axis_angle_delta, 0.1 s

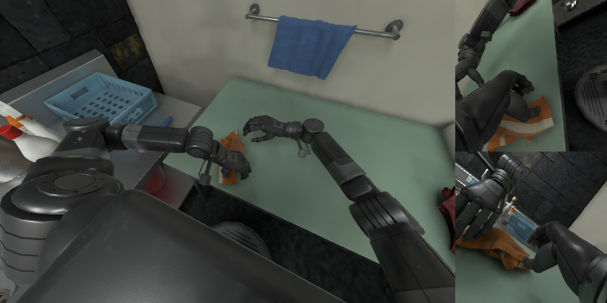R 466 129 97, -16 69 -71, -16 69 71, 34, tips 15 22 124, 21 71 126, 4 72 125, -13 72 122, -27 74 109. L 301 120 45, -1 0 -100, -44 90 1, 40, tips 15 -20 124, 21 -74 126, 4 -74 125, -13 -75 122, -27 -77 109. Base. Head 26 54. Camera 74 33 578, 49 25 -83, 43 -90 -1

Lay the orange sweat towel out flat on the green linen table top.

right position: 0.0 0.0 0.0; gripper: 3.4; thumb: 0.0 0.0 0.0; index: 0.0 0.1 0.0; middle: 0.0 0.0 0.0; ring: 0.0 0.0 0.0; little: 0.0 0.0 0.0
left position: 0.1 -0.1 -1.5; rotation: -0.43 -0.90 0.00 0.7; gripper: 4.0; thumb: 0.0 0.0 0.0; index: 0.0 0.0 0.0; middle: 0.0 0.0 0.0; ring: 0.0 -0.1 0.0; little: 0.0 -0.1 0.0
